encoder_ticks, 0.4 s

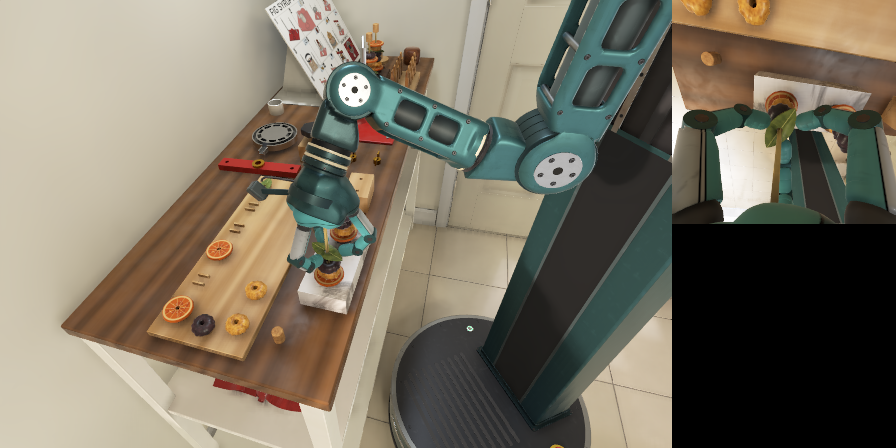R joints 27 -2 117 34 -91 129, 384 -86 924, 1 0 -100, -85 -53 -1, 32, tips 0 -26 136, 20 12 136, -21 12 136. Torso joints 783. Base. Camera 478 296 1356, -20 -70 -69, -94 34 -7
2356,2020,3384,2431,1012,3515,32,0,-26,136,20,12,136,-21,12,136,783,0,0,2048

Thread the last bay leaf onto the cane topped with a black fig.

2357,2066,3483,2438,895,3599,42,0,-30,136,25,15,136,-25,15,136,783,0,0,2048
